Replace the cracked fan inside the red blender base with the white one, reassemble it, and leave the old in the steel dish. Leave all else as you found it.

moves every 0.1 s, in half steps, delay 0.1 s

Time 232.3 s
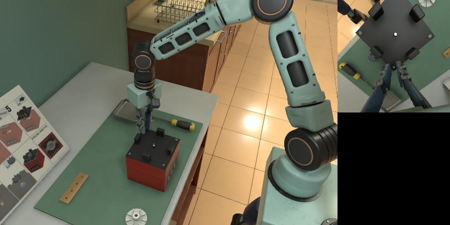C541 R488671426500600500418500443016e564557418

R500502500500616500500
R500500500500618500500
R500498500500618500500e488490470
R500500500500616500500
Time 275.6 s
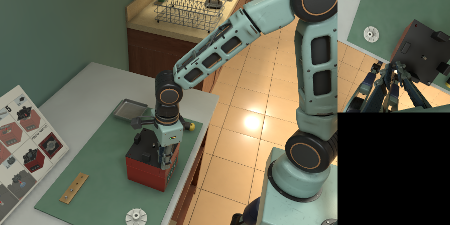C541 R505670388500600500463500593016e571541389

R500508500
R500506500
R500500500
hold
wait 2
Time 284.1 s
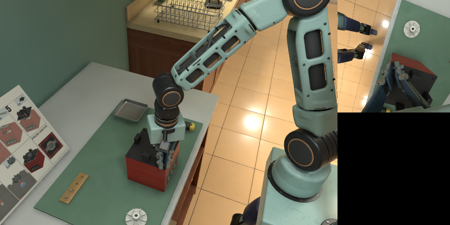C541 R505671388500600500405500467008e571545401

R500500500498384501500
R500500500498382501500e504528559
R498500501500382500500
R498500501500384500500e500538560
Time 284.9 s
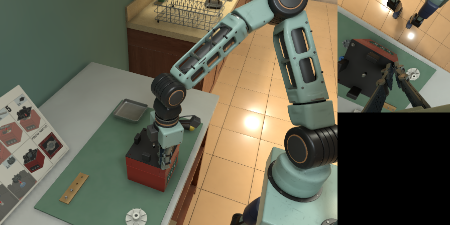C541 R505671388500600501551501414008e572559424

R499500498497382499500e496554551
R499500498500382500500
R499500498500384500500e495552543
R499500498500384500500
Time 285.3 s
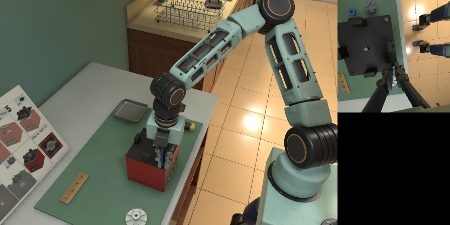C541 R505671388500600501599500486008e572569435

R499500498498382501500e495554536
R499500498498382501500
R499500498500384500500e492552529
R501500497500384500500
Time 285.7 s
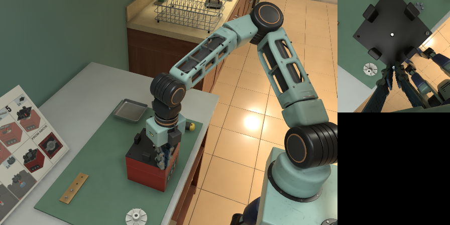C541 R505671388500600500573500568008e570581442

R502500499500384500500e491550521
R502500499500382500500
R502500499499384498500
R500500500499418498500e494532511
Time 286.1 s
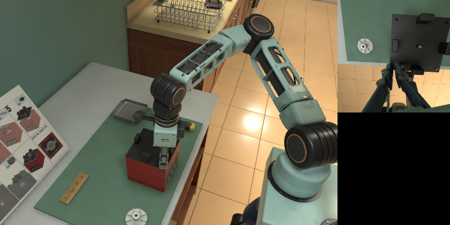C541 R505671388500600500493499600008e568591447

R500500500500466500500
hold
hold
R500500500500550500510
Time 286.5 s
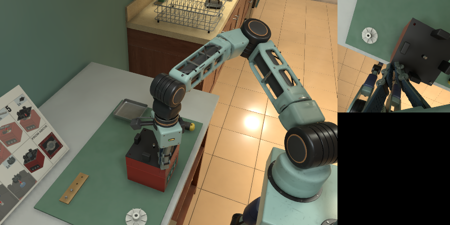C541 R505671388500600500468500595008e567595448

R500498500500600500508e508464488
R500498500500616500500
R500500500498616501500e509458484
R502500499498618501500
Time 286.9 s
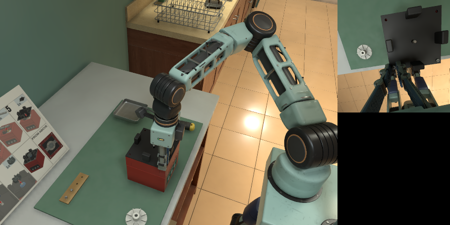C541 R505671388500600500536500593016e569589446

R502500499500618500500e508454477
R500500500499616498500
R500500500499616498500
R500498500500618500500e508448467
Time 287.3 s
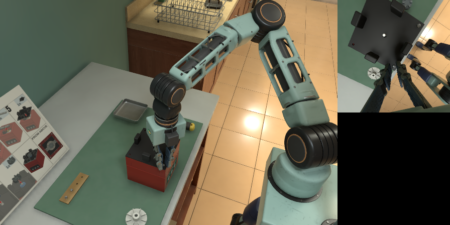C541 R505671388500600500595500530016e570579441

R500498500500618500500
R500500500500616500500e506450461
R498500501500616500500
R500500500500618500500e503452454
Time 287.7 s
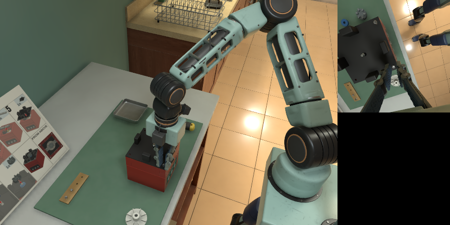C541 R505671388500600500584500445016e572567433

R500500500500618500500
R500500500500616500500e503456447
R500498500500618500500
R500498500500616500500e500462446
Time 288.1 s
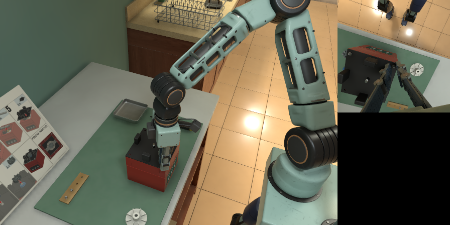C541 R505671388500600500520500402016e572557421

R500500500500616500500
R500502500500616500500
R500500500500616500500e497474449
R500498500500616500500
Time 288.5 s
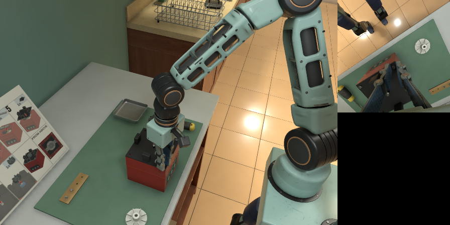C541 R505671388500600500429500430016e572549409

R500500500500616500500
R499500498500618500500e497484458
R500500500500618500500
R501500502500616500500
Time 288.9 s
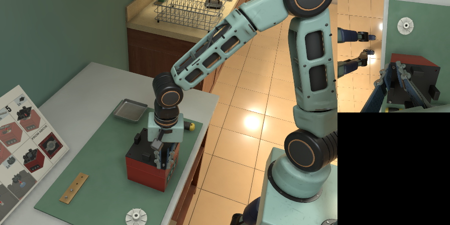C541 R505671388500600500401500512016e571544399

R500500500500616500500e497492469
R500500500500616500500
R500500500500600500484
R500500500500518500500
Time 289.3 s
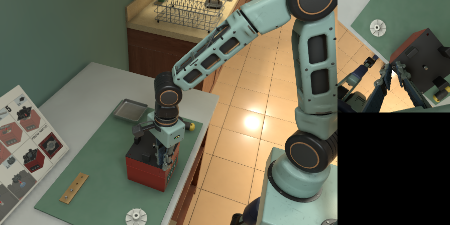C541 R505671388500600500445500583016e570542391

R500500500500430500500e502504521
R502500499500390500500
R502500499500384500500e505508535
R500500500500384500500
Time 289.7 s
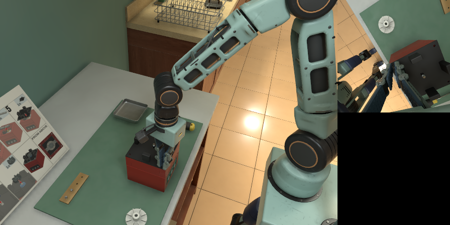C541 R505671388500600500412500548008e570543393

R500500500500382500500e504514539
R500500500500382500500
R500500500500382500500e506518547
R500500500498384501500
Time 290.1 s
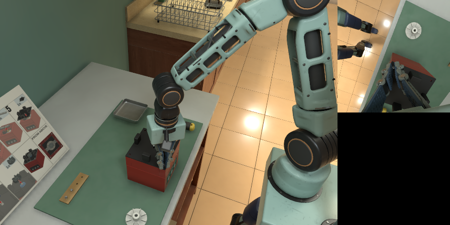C541 R505671388500600500408500461008e571545401

R498500501498384501500e505526556
R498500501500384500500
R498500501500382500500e502534559
R498500501498382501500
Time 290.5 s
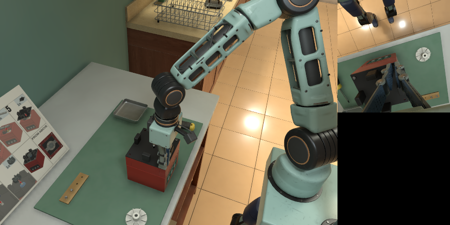C541 R505671388500600501472501404008e572551413

R497500499498384501500e500544560
R497500499500384500500
R497500499500382500500e498550555
R497500499498384501500
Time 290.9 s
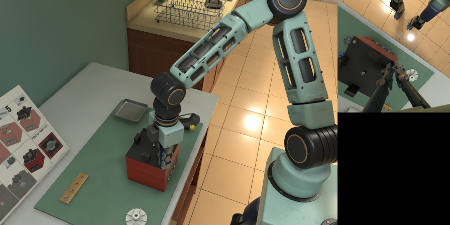C541 R505671388500600501557500418007e572560425

R499500498498384501500e495554549
R499500498500384500500
R499500498500384500500e493554542
R499500498498384501500
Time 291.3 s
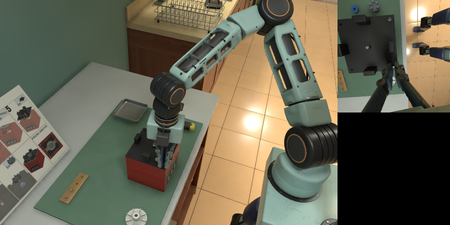C541 R505671388500600501600500492007e572571436

R499500498498382501500
R499500498500384500500e489552528
R499500498500382500500
R501500497500382500500e492550523
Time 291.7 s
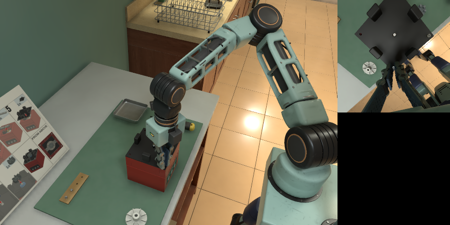C541 R505671388500600500569500572007e570582443

R501500497500382500500
R502500499500382500500
R502500499500392500500e491546516
R500500500499432498500
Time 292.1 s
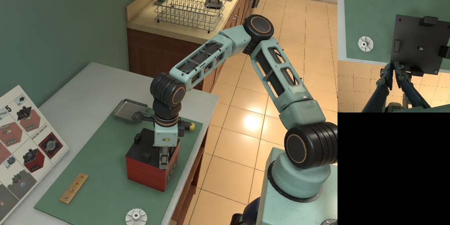C541 R505671388500600500488500599007e568592447

hold
hold
hold
R502500499500550500510
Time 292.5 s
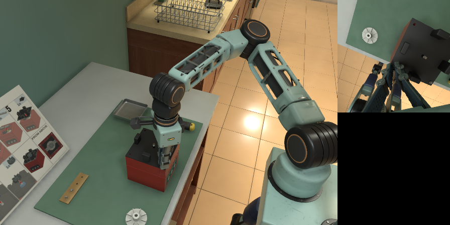C541 R505671388500600500468500595007e567596449

R502500499500598500508
R500502500500614500500e509458486
R500500500500618500500
R500500500500618500500e507456480
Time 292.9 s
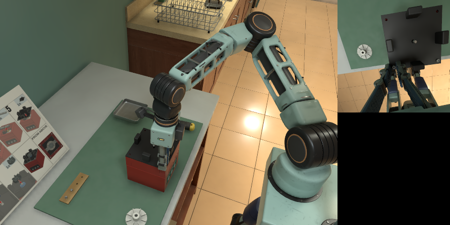C541 R505671388500600500536500593016e569589446

R500500500500616500500
R500500500500616500500e508454476
R500500500500618500500
R500500500500616500500
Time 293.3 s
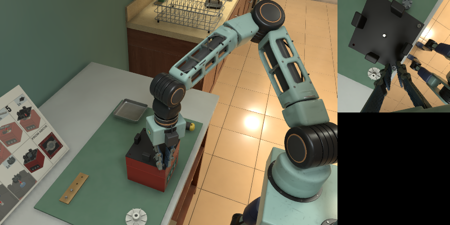C541 R505671388500600500595500530016e570579441

R500498500500616500500e508450465
R500498500498616501500
R500500500498618501500e506452459
R502500499500616500500
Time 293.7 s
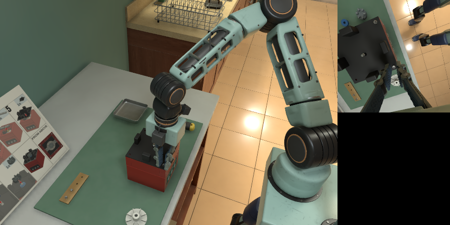C541 R505671388500600500583500445016e572567433

R500500500500616500500e502454450
R500500500500616500500
R500500500500616500500e500460446
R500498500500616500500
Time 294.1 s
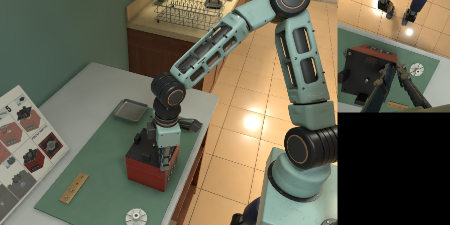C541 R505671388500600500509500400016e572557422

R500498500498616501500
R500500500498616501500e497470448
R500500500500618500500
R500500500500618500500e496478452
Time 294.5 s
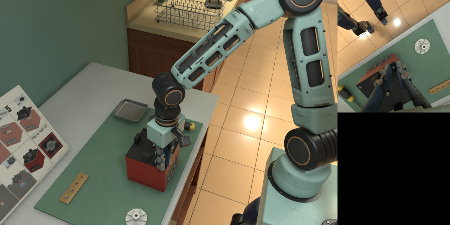C541 R505671388500600500429500430016e572549409

R500500500500616500500
R500500500500616500500
R500498500500618500500e496486461
R500500500500616500500
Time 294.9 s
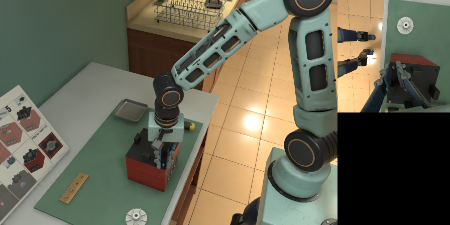C541 R505671388500600500401500512016e571544399

R501500502500616500500
R500500500500616500500
R499500498500602500484e498496479
R500500500500518500500
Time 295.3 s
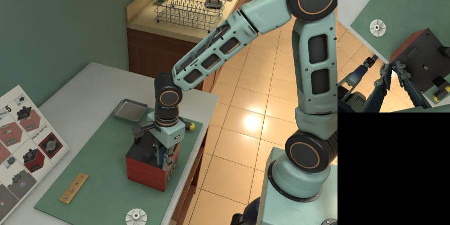C541 R505671388500600500445500584016e570542391

R501500502500430500500
R500500500500390500500
R500500500500382500500e505510535
R500500500500382500500
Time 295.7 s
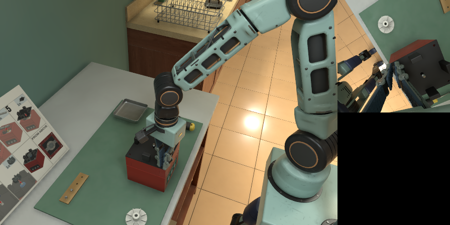C541 R505671388500600500418500558008e570543393

R500500500500382500500e503512542
R500500500500382500500
R500500500500384500500e504518550
R500500500500384500500
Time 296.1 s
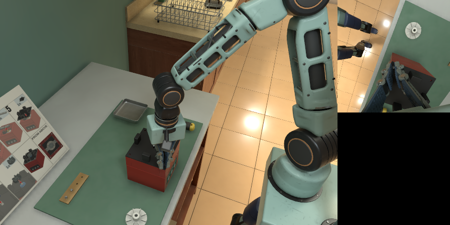C541 R505671388500600500408500462008e571545401

R498500501498382501500
R498500501497382499500e504532559
R498500501500382500500e501538564
R497500499500384500500
